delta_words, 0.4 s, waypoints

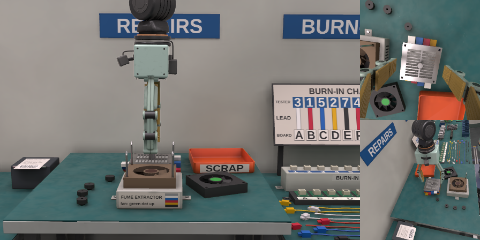R -69 242 1110, -1 100 0, 0 0 100, 118. Base. Camera 334, 0 17 99, 100 0 0

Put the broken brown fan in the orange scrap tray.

R right 2 up 70 near 43 tipaway 0 B500500500
